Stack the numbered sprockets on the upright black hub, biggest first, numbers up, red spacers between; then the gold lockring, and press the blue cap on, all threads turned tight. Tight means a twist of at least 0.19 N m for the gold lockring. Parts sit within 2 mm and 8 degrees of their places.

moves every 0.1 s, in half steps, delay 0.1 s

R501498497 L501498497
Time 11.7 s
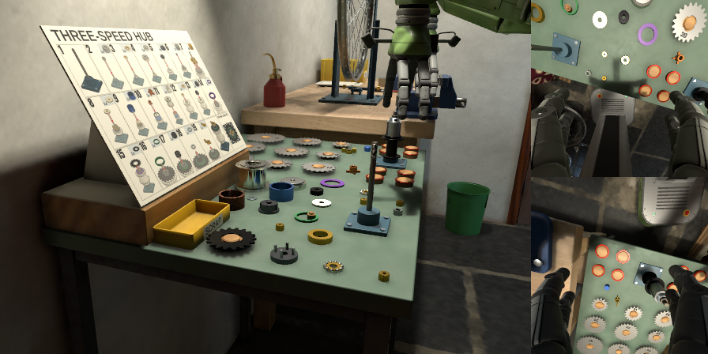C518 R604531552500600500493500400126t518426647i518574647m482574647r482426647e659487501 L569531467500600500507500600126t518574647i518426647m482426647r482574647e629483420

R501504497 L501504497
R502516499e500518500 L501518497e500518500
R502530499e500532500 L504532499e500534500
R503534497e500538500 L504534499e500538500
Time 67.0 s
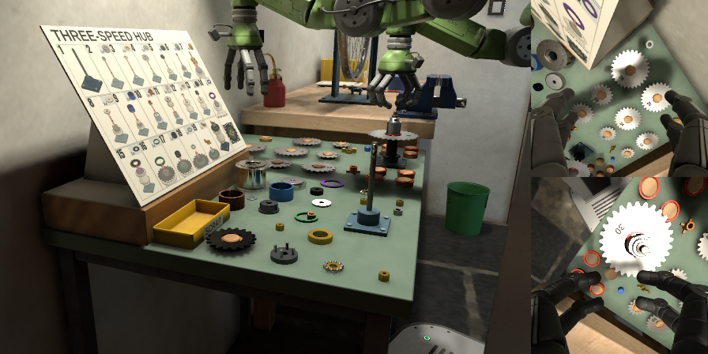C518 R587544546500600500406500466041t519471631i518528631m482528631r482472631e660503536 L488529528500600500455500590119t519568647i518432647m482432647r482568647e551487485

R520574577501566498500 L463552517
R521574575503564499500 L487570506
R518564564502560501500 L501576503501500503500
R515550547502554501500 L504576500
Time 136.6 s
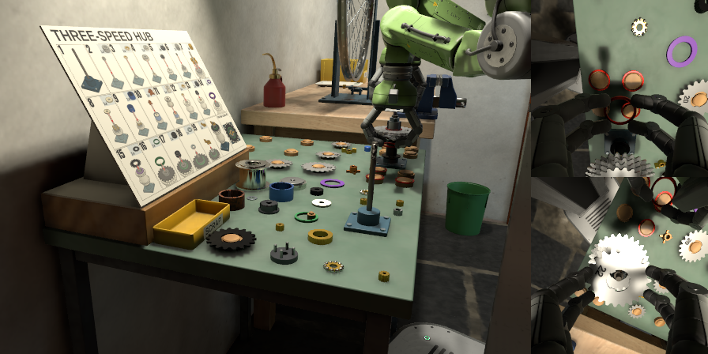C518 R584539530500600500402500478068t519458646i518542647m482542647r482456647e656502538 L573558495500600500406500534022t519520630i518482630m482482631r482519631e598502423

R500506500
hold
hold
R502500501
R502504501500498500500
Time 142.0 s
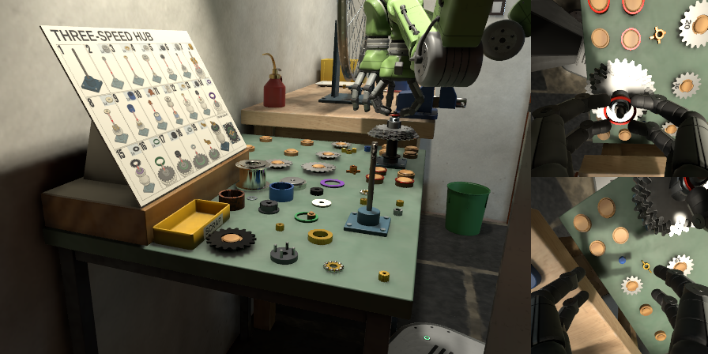C518 R579544566500600500427500431090t519447647i518553647m482554647r482447647e648499538 L584546529500600500406500534022t519520630i518482630m482482631r482519631e584508457

L501508498
L501510498e499500494
L501510498e499498494
L501510498e500500496
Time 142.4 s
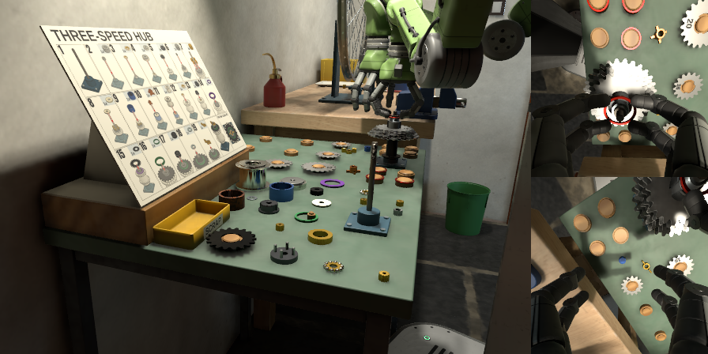C518 R579544566500600500427500431090t519447647i518553647m482554647r482447647e648499538 L584548529500600500406500534022t519520630i518482630m482482631r482519631e584509456

L501510498e499502497
L501510498
L501510498
L501510498
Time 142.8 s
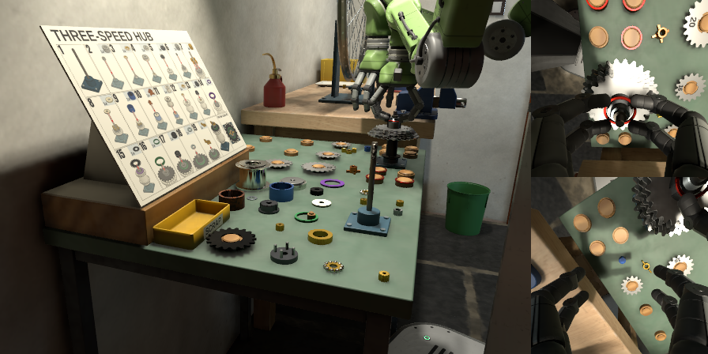C518 R579544566500600500427500431090t519447647i518553647m482554647r482447647e648499538 L584550529500600500406500534022t519520630i518482630m482482631r482519631e584509456

L501512498
L501510498
L501510498
L501510498
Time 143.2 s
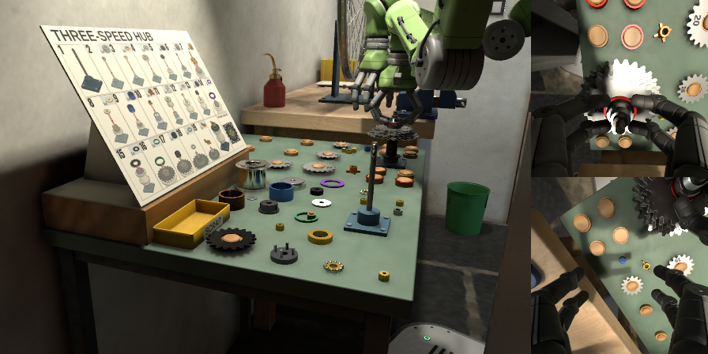C518 R579544566500600500427500431090t519447647i518553647m482554647r482447647e648499538 L584552529500600500406500534022t519520630i518482630m482482631r482519631e584510455

L501508498
hold
hold
hold
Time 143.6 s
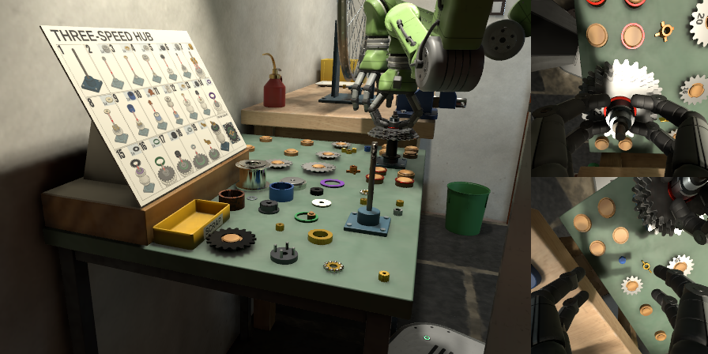C518 R579544566500600500427500431090t519447647i518553647m482554647r482447647e648499538 L584554529500600500406500534022t519520630i518482630m482482631r482519631e584510455

L501500498t500499499i500504498m500503498r500495498
L501502498t500503500i500498499m500498499r500501499
Lt500507500i500492500m500491500r500508500
L501500498t500509501i500489500m500489500r500510500
Lt500508502i500490501m500488501r500511501
L500498500t499506502i500495501m500491501r500508501
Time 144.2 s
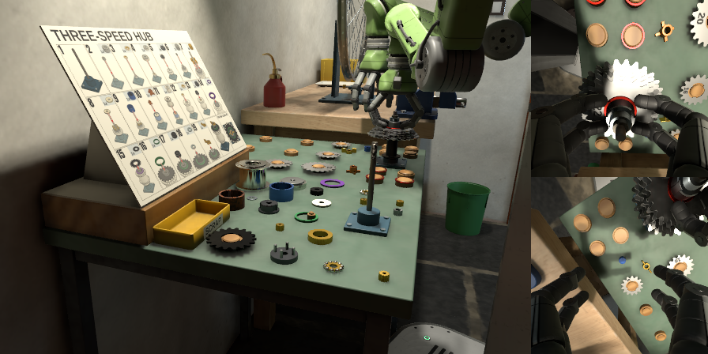C518 R579544566500600500427500431090t519447647i518553647m482554647r482447647e648499538 L584554529500600500406500534033t519526630i518476630m482477630r482524630e584510455

Lm500493500r500506500
L500496500t500503502i500504499m500503499r500496499
L499482497t500497501i500509497m500511497r500489497
R499500497 L500466493t500493499i500514495m500517495r500484495
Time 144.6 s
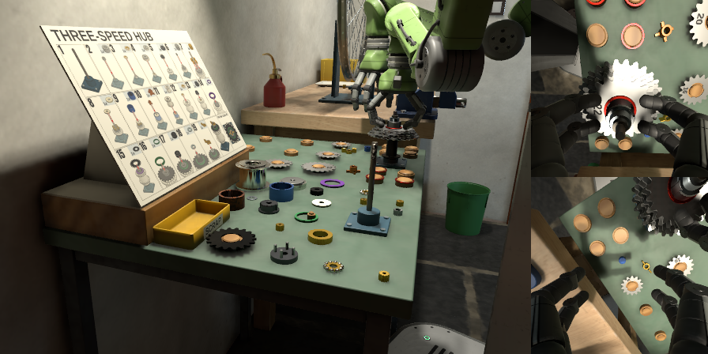C518 R579544566500600500427500431090t519447647i518553647m482554647r482447647e648499538 L584554529500600500406500534044t518531632i518472631m482469630r482531630e584510455

R491502485 L500450478t500492497i500511496m500513496
R479506470 L499446461t500501498i500492502m500493502r500507502
R463512450 L496476436r500511504
R449518434 L493516415
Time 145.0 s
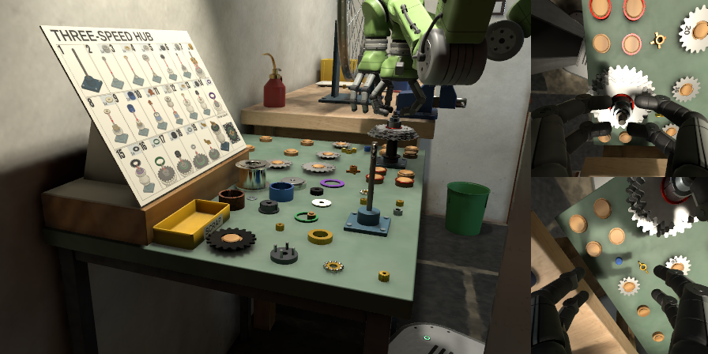C518 R576544564500600500427500431090t519447647i518553647m482554647r482447647e647500538 L584544525500600500406500534026t518525630i518482627m482482627r482518627e584506452

R440520423 L493546407
R436520419 L492558412
R436522419 L493562415
R437524420 L493562417
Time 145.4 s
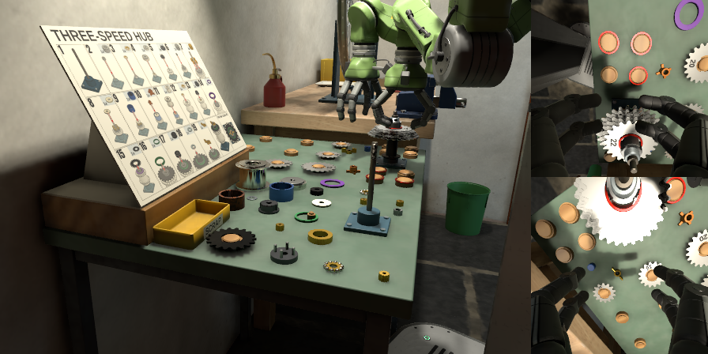C518 R565548549501600501427501432090t519447647i518553647m482554647r482447647e639502538 L582551508500600500406500534042t518529630i518471630m482471630r482528630e585506433

R439526421 L495558426
R437528420 L498552437
R438532422 L499542454
R440536426 L499532468
